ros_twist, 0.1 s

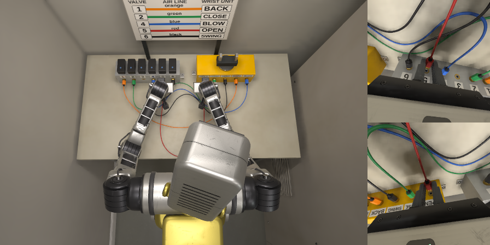R 554 -76 878, 45 1 -89, -1 100 0, 17. L 553 126 879, 45 0 -89, -1 100 0, 17. Base. Camera 76 23 2001, 25 0 -97, 0 -100 0

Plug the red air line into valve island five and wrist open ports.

right_twist: {linear: {x: 0.037, y: 0.000, z: -0.003}, angular: {x: 0.00, y: 0.00, z: 0.00}}
right_gripper: {position: 0.000}
left_twist: {linear: {x: 0.027, y: 0.008, z: 0.002}, angular: {x: 0.00, y: 0.01, z: -0.08}}
left_gripper: {position: 0.000}
cmd_vel: {linear: {x: 0.000, y: 0.000}, angular: {z: 0.00}}
